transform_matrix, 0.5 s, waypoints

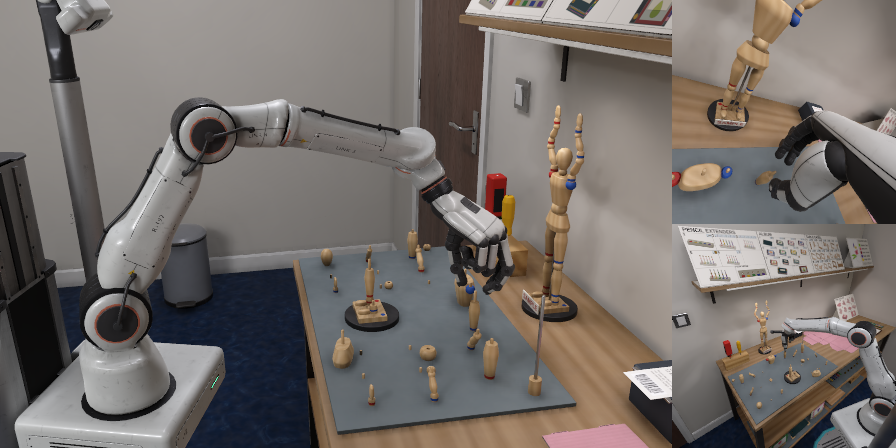R 704 275 126, 0 -1 -100, 95 -32 0, 35, tips 21 38 176, 34 95 178, 8 95 178, -14 57 94, -31 56 85. Camera 626 -925 697, -16 92 -35, 99 16 -3
matrix: 0.320 0.947 0.000 0.704 0.947 -0.320 -0.006 0.275 -0.005 0.002 -1.000 0.126; gripper: 0.035; thumb: 0.021 0.038 0.176; index: 0.034 0.095 0.178; middle: 0.008 0.095 0.178; ring: -0.014 0.057 0.094; little: -0.031 0.056 0.085

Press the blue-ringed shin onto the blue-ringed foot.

matrix: 0.313 0.950 0.006 0.704 0.950 -0.313 0.004 0.276 0.005 0.004 -1.000 0.073; ring: -0.014 0.057 0.093; little: -0.030 0.056 0.085
